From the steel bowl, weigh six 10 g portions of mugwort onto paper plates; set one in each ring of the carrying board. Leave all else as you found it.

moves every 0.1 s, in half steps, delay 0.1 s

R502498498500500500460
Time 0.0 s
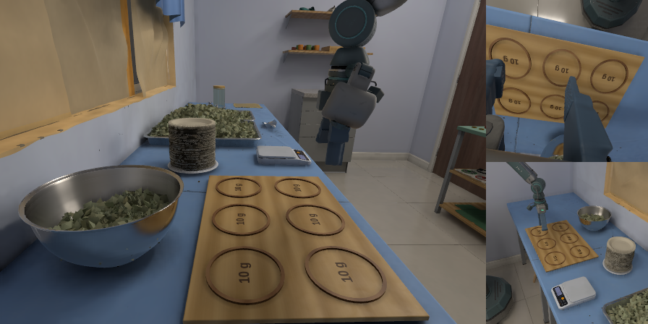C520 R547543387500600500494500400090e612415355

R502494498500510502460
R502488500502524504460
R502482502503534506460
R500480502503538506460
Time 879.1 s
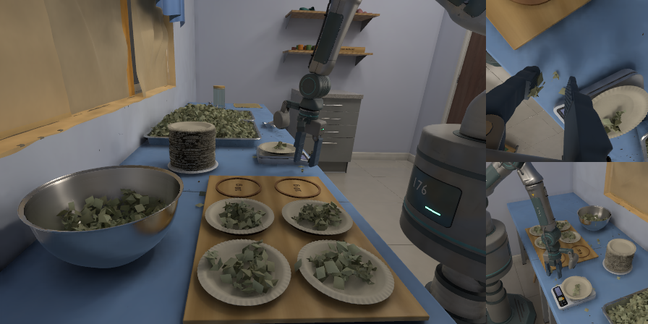C520 R549574478491599508427488568047e582422449

hold
hold
hold
R500520500500500500496
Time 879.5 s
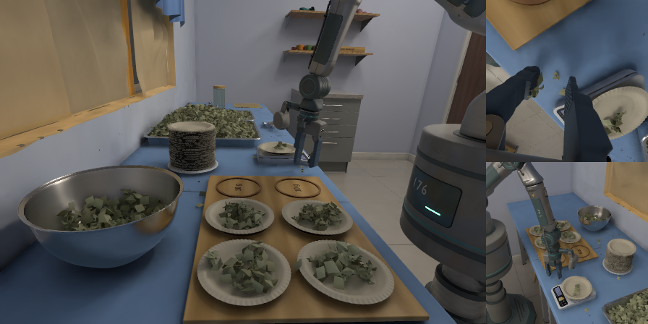C520 R549574478491599508427488568047e582422449

R500540503
R500542503
R500522500500500500485
R507506493503500503500
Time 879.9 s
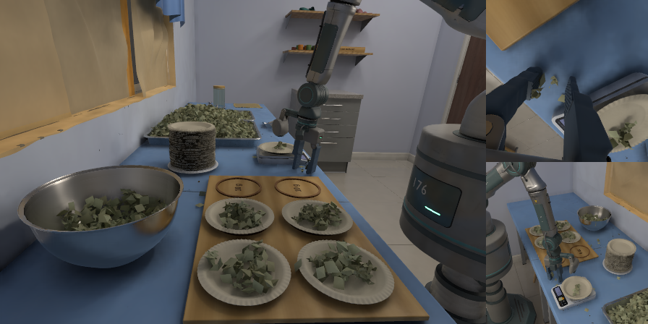C520 R549581478491599508427488568038e579427451

R512500489508500506489
R514498489511500509500
R510498490512500513495
R507498493515500516500
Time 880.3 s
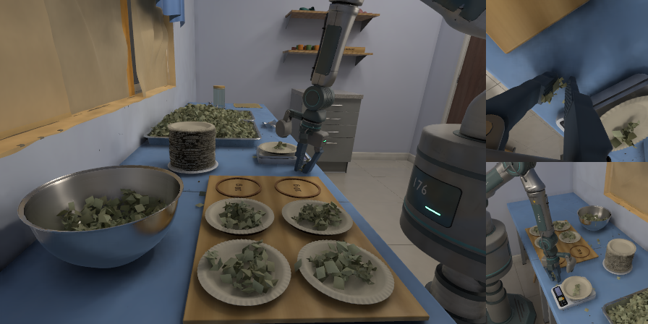C520 R551581477487598513428482567014e579427451

R506498495515500516500
R504498496511500512500
hold
hold
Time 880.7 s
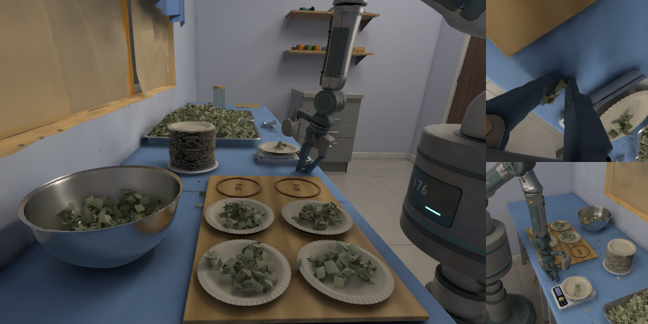C520 R551581476477595521430469565013e579427451

hold
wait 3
R503498497501500501497
R503498497507500507500
R503500497514500515496
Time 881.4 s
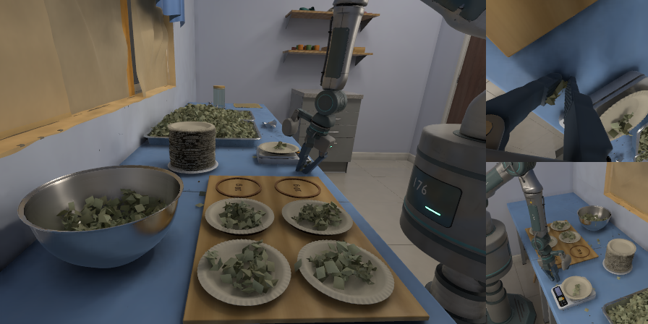C520 R551581476477595521430468564010e579427451

R504502496519500520500
R506502497521500522500
R506502497514500515500
hold
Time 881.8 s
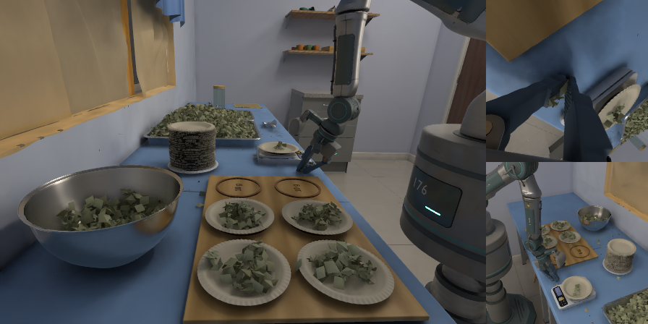C520 R552581476463587533436450559004e577430453

hold
R503500497
R503496497
R503488497
R501476499
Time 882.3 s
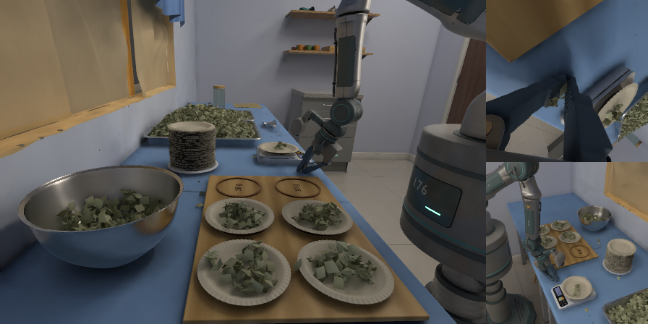C520 R552581476463586534437450559004e577431453

R501468499
R501476499
hold
hold
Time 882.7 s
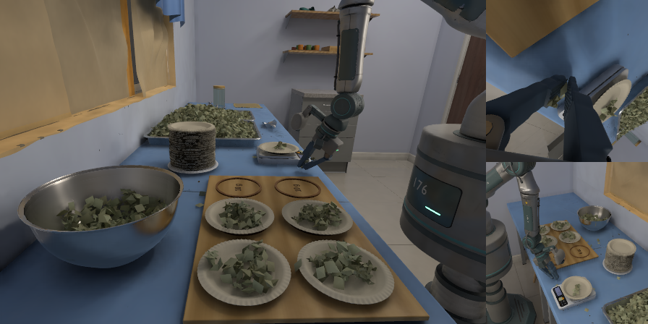C520 R552577475463587534436450559004e579426451

hold
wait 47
R496480504
R491462511500502500500
R487452515
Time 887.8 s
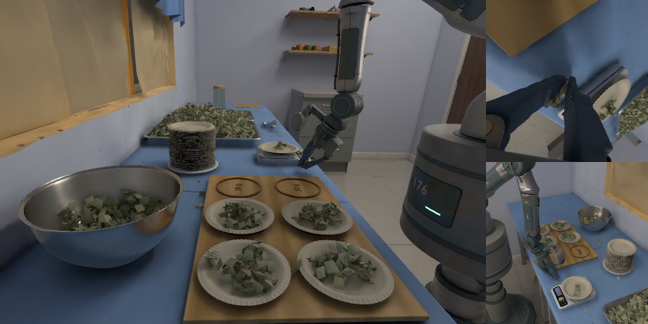C520 R551576476463587534436450559004e580426451

R488456514
R493470510
hold
hold
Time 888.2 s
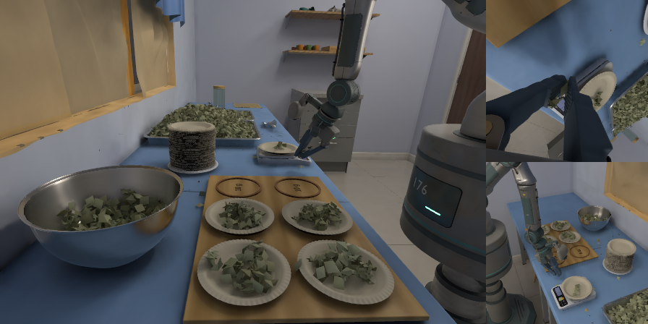C520 R549568479464587534437450559004e584418447

hold
hold
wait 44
R481482477500494500500
R461466457500488500500
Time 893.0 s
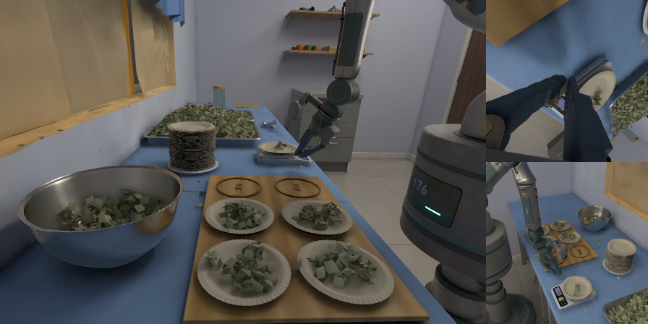C520 R549568479464587534437450559004e584418447

R450456440500482500500
R453458440500482500500
R454458442501482502500
R456458440500482500500
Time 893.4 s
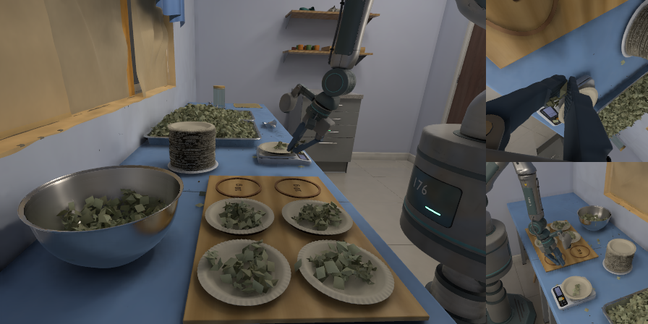C520 R539560468460587530430450552004e583413437

R458458436498482501500
R459458436498482501500
R462458434498482501500
R465460437500484500500
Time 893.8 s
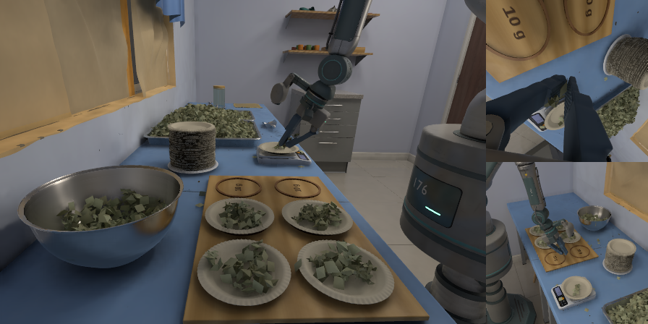C520 R531552455457587525425450543004e583406427

R478474457500490500500
hold
hold
hold
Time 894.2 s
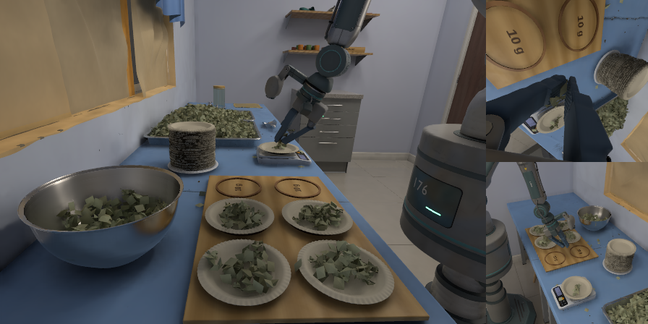C520 R527548448456587522422450538004e585403420

hold
hold
hold
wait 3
R458494479499492498500
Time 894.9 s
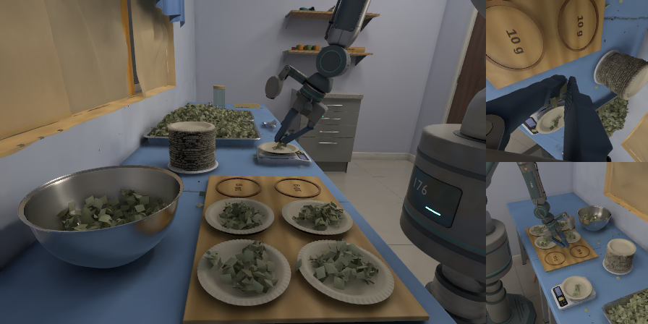C520 R527548448456587522422450538004e585403420

R415490460498484496500
R387488446498480496500
R391488441498480496500
R397486436499480496500
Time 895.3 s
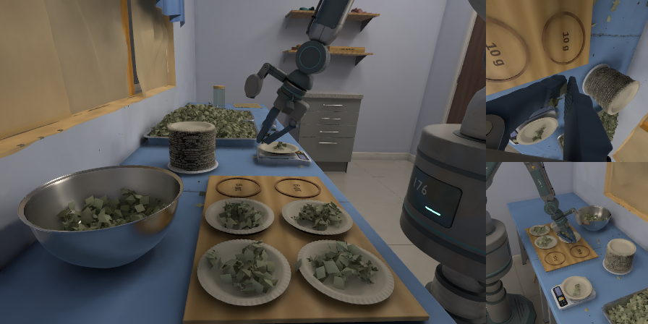C520 R510547441456588517417453531004e580405417

R400486430496480495500
R402486425499482496500
R401486418499482496500
R405486413499482496500
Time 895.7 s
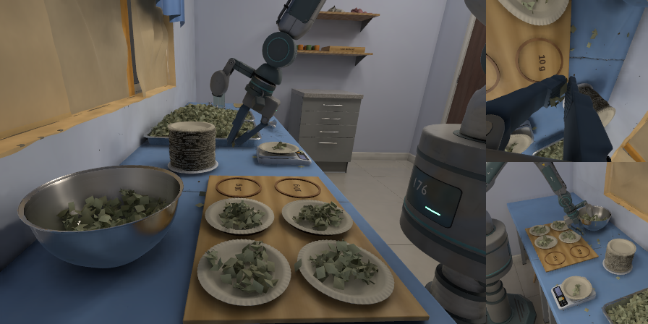C520 R490545428457590510412456520004e573409410

R413488411499482496500
R418488410497482496500
R420488407498482498500
R423488405498482498500
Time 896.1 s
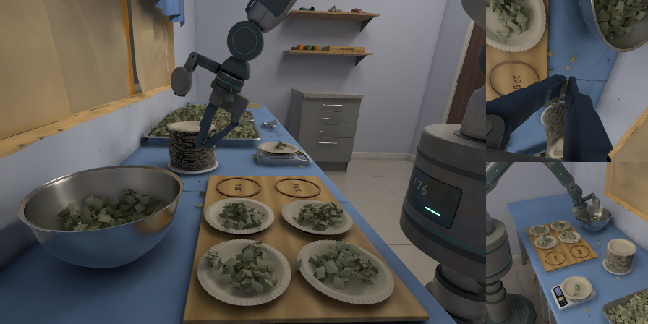C520 R473543410460592504409460510004e566415402

R426490403500482498500
R431488400500484496500
R434490396500484496500
R439488395498484496500
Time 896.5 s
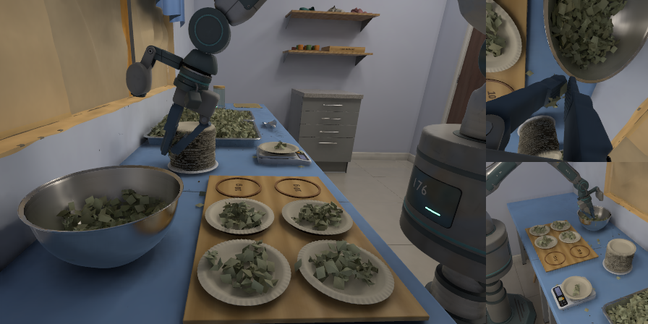C520 R458542390463593500407463499004e559423394

R442490393498484498500
R447488391498484498500
R453490396500484498500
R473492433
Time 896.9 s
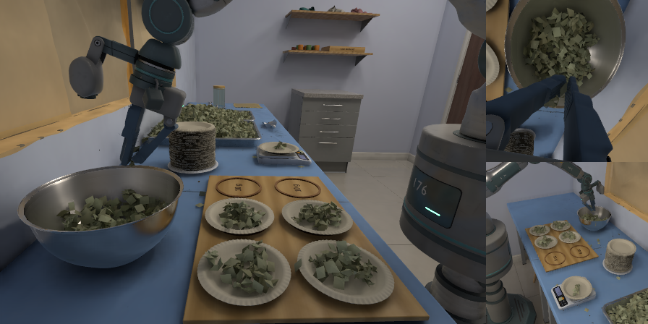C520 R446540369466594496407466489004e552433384

R489496472
hold
hold
hold
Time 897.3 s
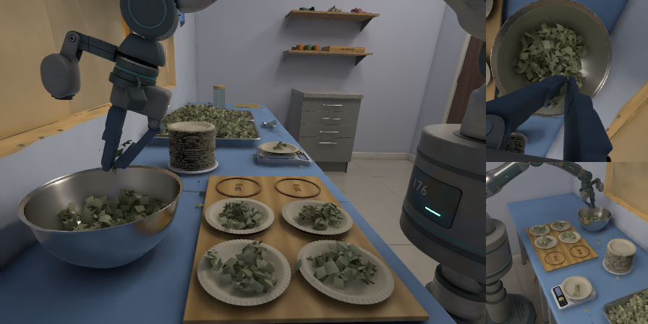C520 R444540363466594495407466486004e550437380

hold
hold
R501498506
hold
hold
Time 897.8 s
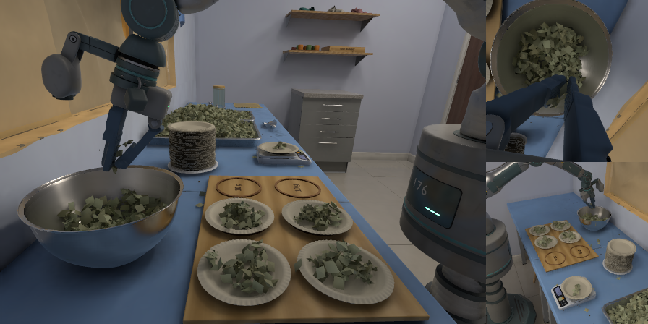C520 R443540363466594495407466486004e550437380

R504496501
hold
hold
R464520511499498510535
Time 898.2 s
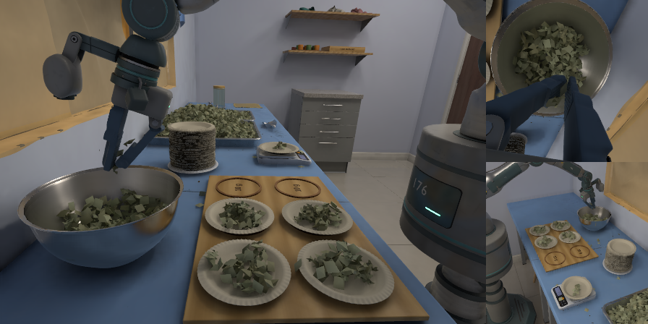C520 R444540363466594495407466486004e550437380

R426542520497498520540
R407562531496500526540
R411558529496500528540
R429562526496500524540
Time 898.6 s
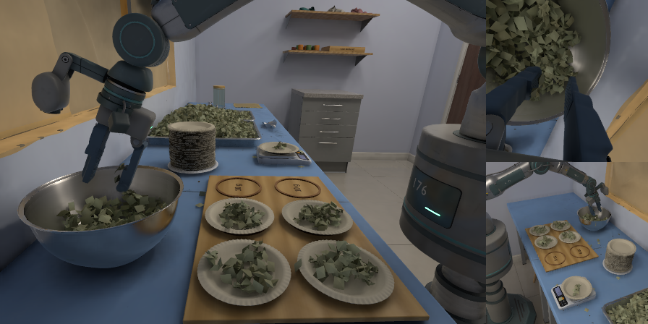C520 R429549367455589493412455486051e545448382

R451568517497500518528
R476574509
R491570505
R500560502
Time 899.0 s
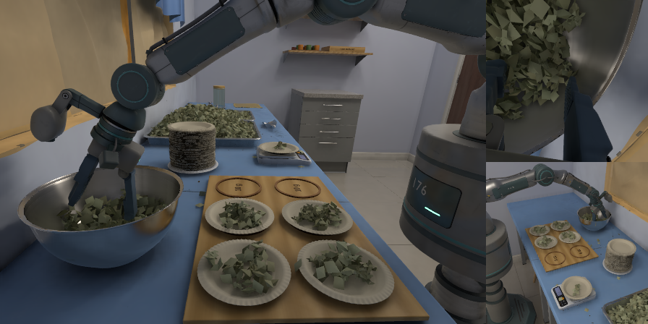C520 R421563370447585492416447487088e540463384

R504548501500500502490
R512534502501500494500
R518522503502500486480
R524522504503500480500
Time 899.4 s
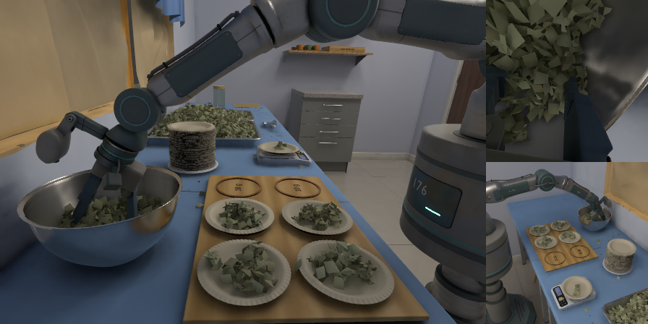C520 R421571370449585492416448487079e539471384

R526520504501500480489
R526518504503500480500
R527518506503500478490
R528520504503500478500
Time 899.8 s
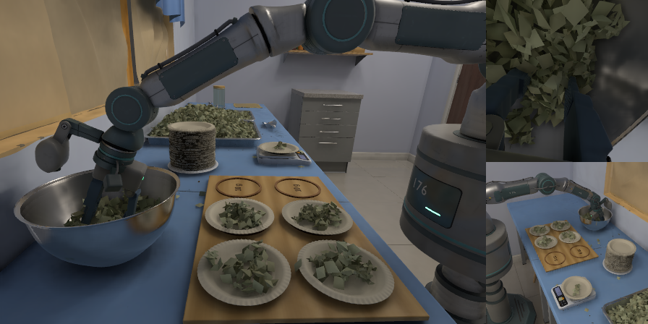C520 R425574371460591494410460486053e538476384

R530518505501500478482
R536520505502500476500
R540518506503502478484
R542518506502502486500
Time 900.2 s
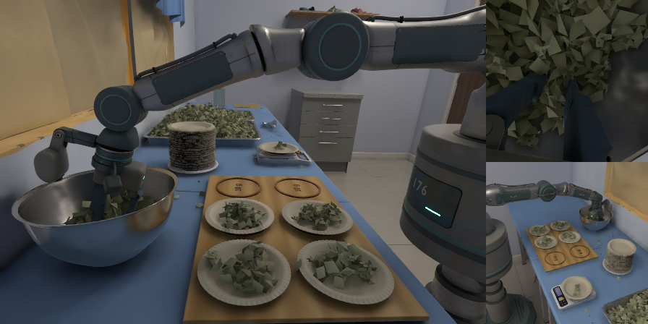C520 R429577371474596496405473485026e538487384

R538514506501500496494
R531510509499500508500
R525506506498500514500
R519504505496500512500
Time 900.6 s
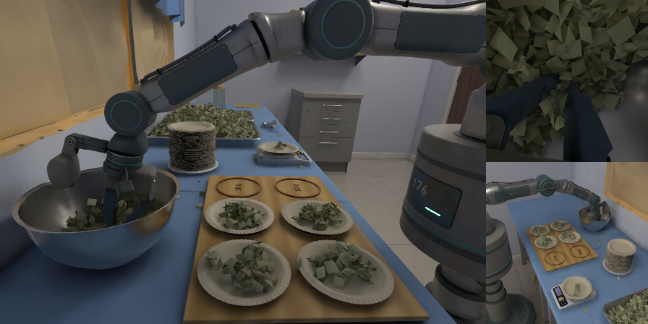C520 R435580372473596496405473485013e538479384

hold
hold
R504500501
R504492501500500502500
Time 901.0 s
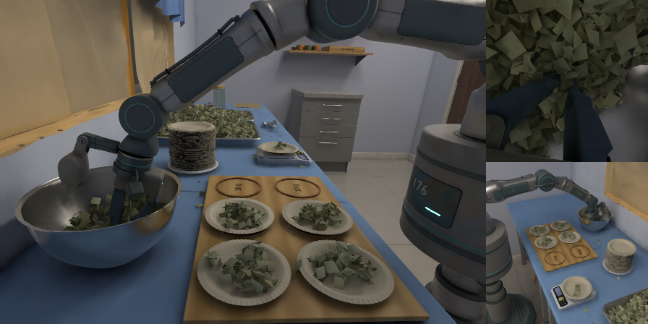C520 R436580372470595495406469486012e539471385

R504484501499500504500
R502472500499500506500
R500462500499500508500
R498452500498502512500
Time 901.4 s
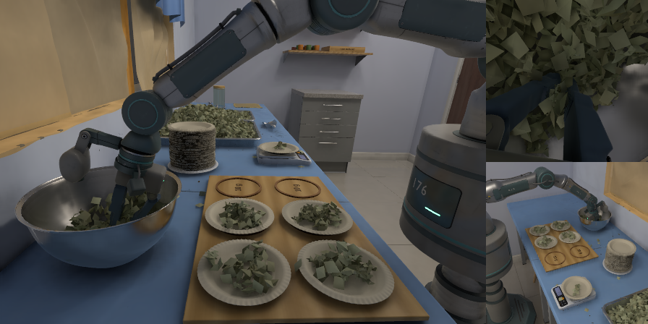C520 R436577372467594495407466486013e539468385

R500446500498502512500
R500440500498500514500
R498440500498500514500
R495440491499500520500
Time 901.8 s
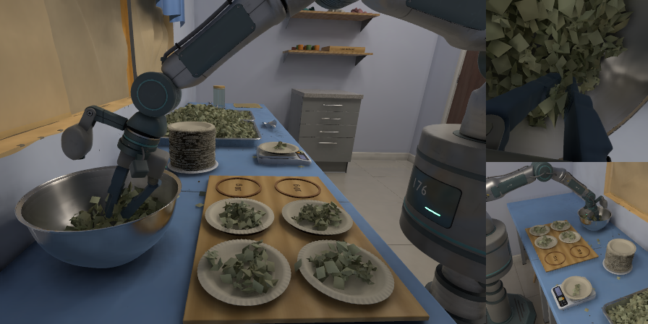C520 R436567372459591493410458487013e542457385

R493440481498502528500
R492438473497500534500
R492436473497500534500
R492436473495500534500
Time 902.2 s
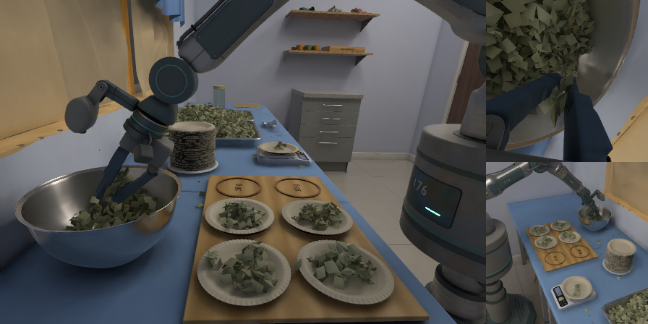C520 R434555369442581492420441488013e546445383

R492438473495500536500
R492438473493498535500
R492440473493498533500
R497460481495498522500
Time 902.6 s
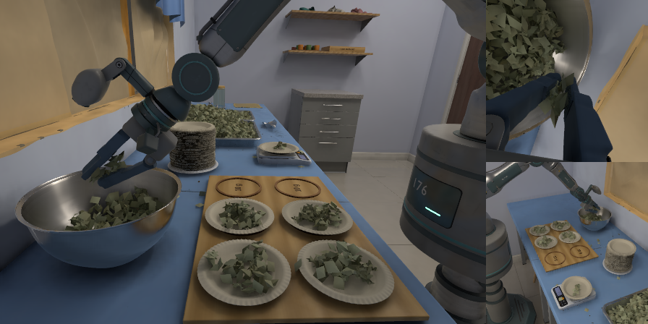C520 R432543363424564489436424490013e550437381

R499482494499500510500
R502496500
hold
hold
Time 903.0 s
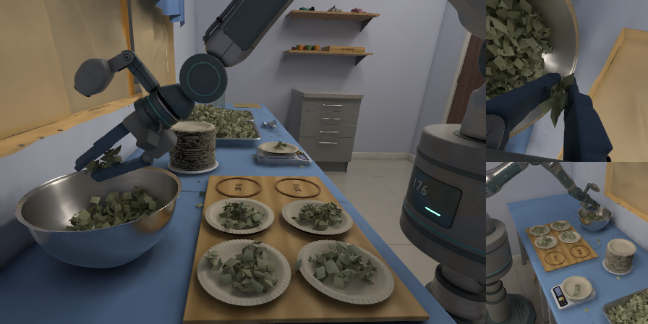C520 R432540361420559488442419491013e551435380

hold
hold
hold
hold
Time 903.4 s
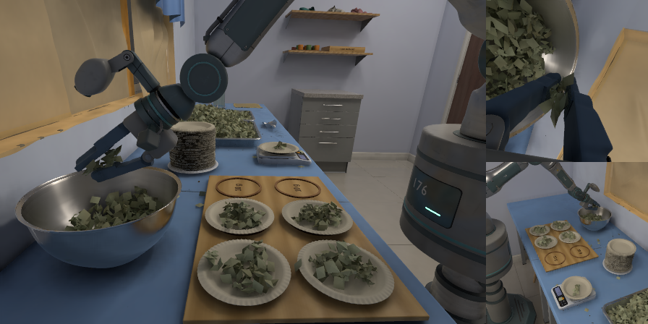C520 R432540361420559488442419491013e551435380

hold
hold
hold
hold
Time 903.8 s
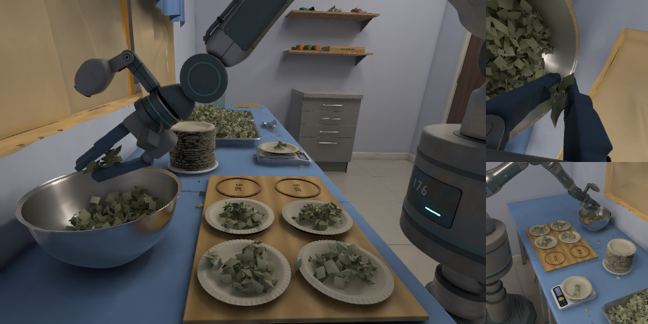C520 R432540361420559488442419491013e551435380

hold
hold
hold
hold
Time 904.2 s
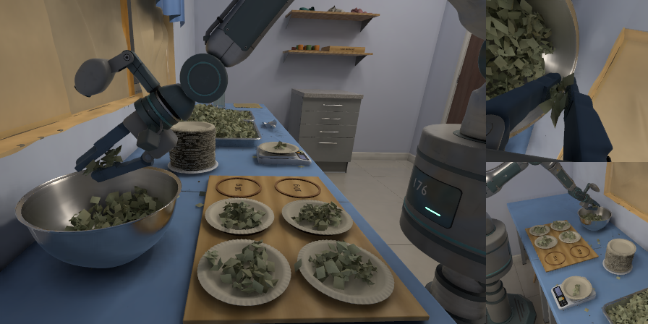C520 R432540361420559488442419491013e551435380

hold
hold
hold
hold
hold
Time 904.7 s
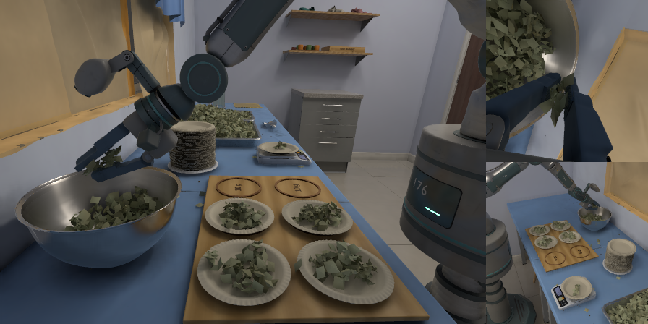C520 R432540361420559488442419491013e551435380

hold
hold
hold
hold
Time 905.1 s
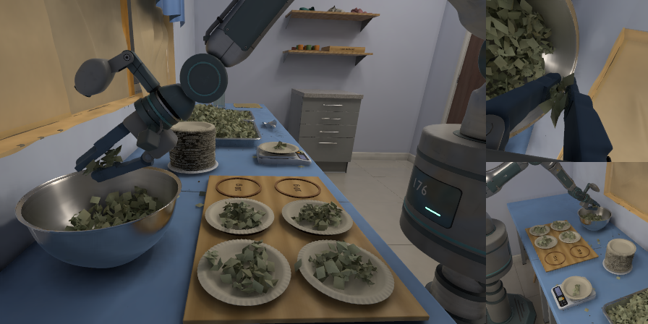C520 R432540361420559488442419491013e551435380

hold
hold
hold
hold
hold
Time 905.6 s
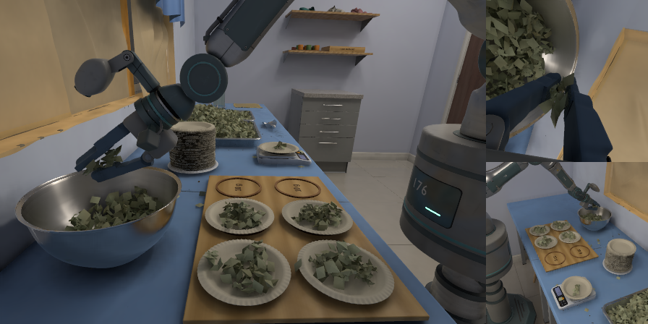C520 R432540361420559488442419491013e551435380

hold
hold
hold
hold
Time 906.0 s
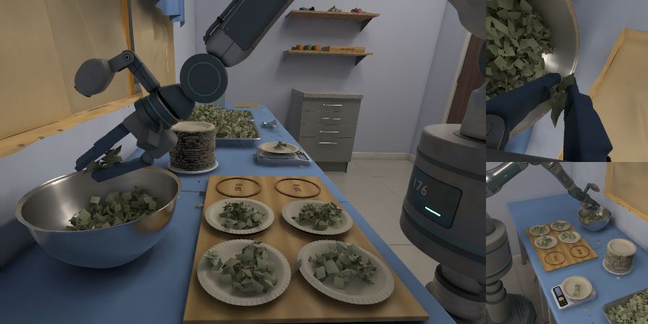C520 R432540361420559488442419491013e551435380

hold
hold
hold
hold
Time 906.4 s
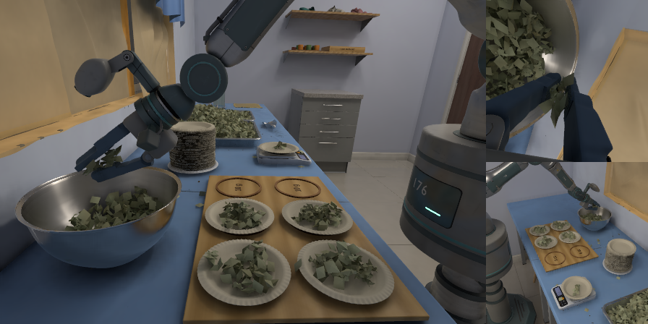C520 R432540361420559488442419491013e551435380

hold
hold
hold
hold
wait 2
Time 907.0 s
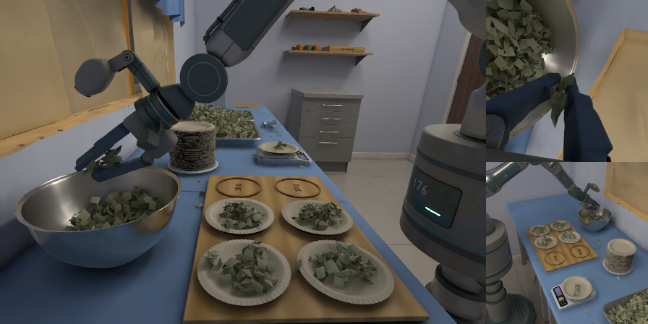C520 R432540361420559488442419491013e551435380

hold
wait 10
R517518466
R529536450
R520534515
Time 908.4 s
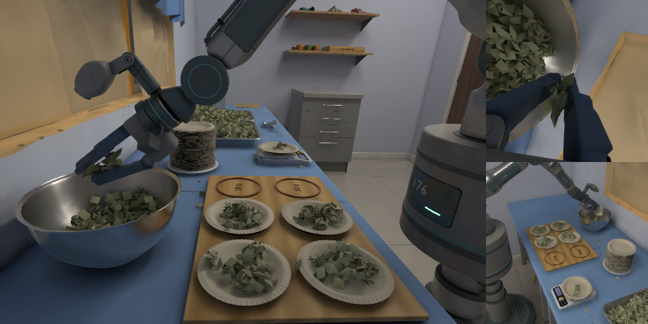C520 R434542357420559488442419491013e551435379

R496510594
R498498542
R511498437
R508498459
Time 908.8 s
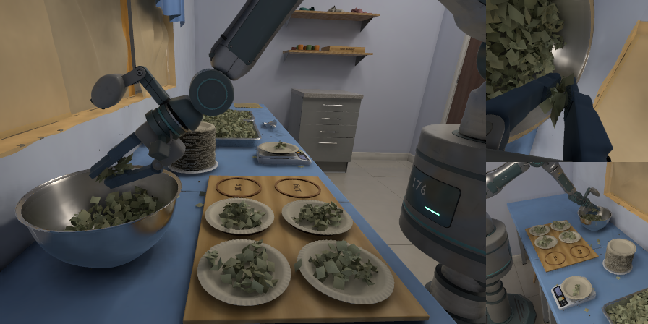C520 R434545363420559487442419492013e550437383

R490494567
R481474576
R483458490
R494462441
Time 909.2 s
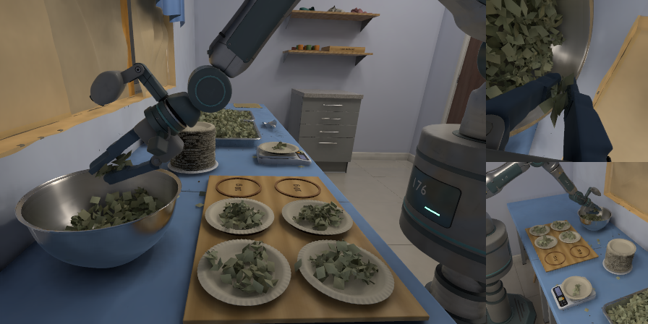C520 R432543367420559487442419492013e550437384

hold
hold
hold
hold
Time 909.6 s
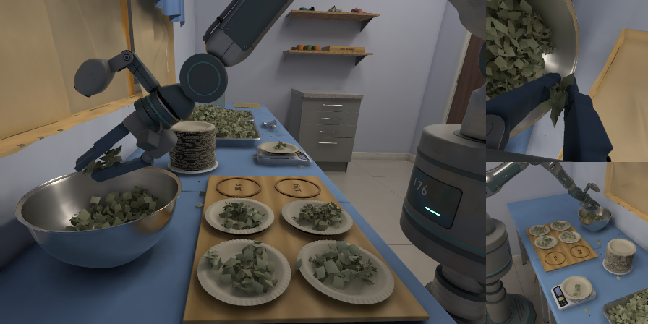C520 R432540361420559488442419491013e551435380

hold
hold
hold
hold
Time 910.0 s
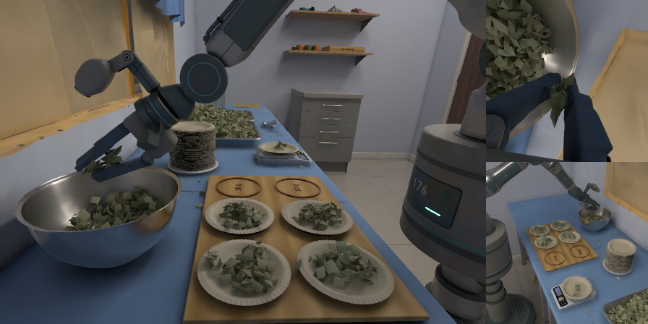C520 R432540361420559488442419491013e551435380

hold
hold
hold
hold
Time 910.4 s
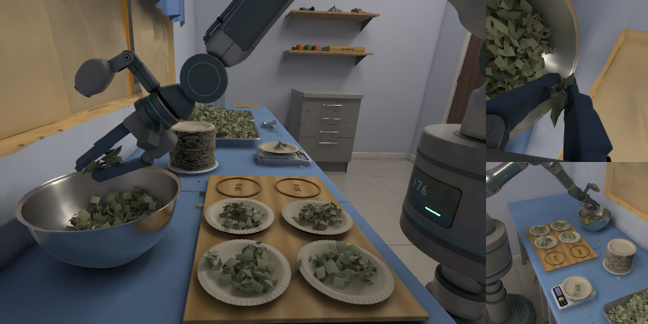C520 R432540361420559488442419491013e551435380

hold
hold
hold
hold
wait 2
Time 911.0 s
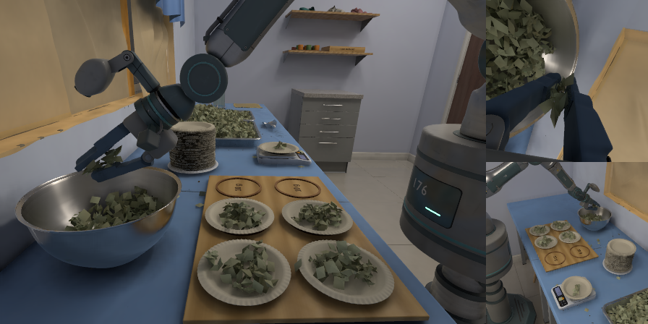C520 R432540361420559488442419491013e551435380

hold
hold
hold
hold
hold
